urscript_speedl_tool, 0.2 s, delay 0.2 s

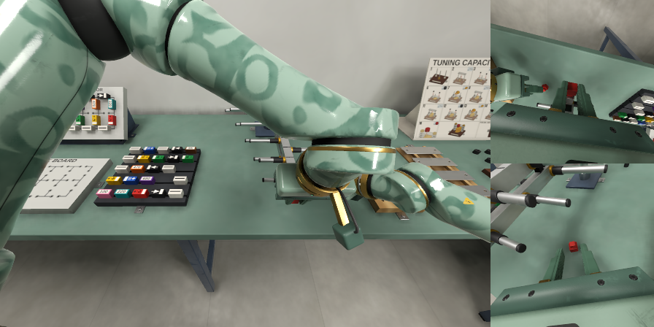R 210 378 350, -44 59 68, 84 1 54, 32. L 105 307 222, -1 94 35, -100 -1 0, 19. Base. Head 17 43. Camera 432, 0 68 73, 100 0 0

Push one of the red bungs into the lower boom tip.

speedl(in_tool([0.000, 0.000, 0.000, 0.00, 0.00, 0.00]), a=5) # right
rq_move(182) # right
speedl(in_tool([-0.041, 0.000, 0.015, 0.00, 0.00, 0.00]), a=5) # left
rq_move(255) # left
set_base([-0.002, -0.001, 0.00])
set_head([0.00, 0.00])
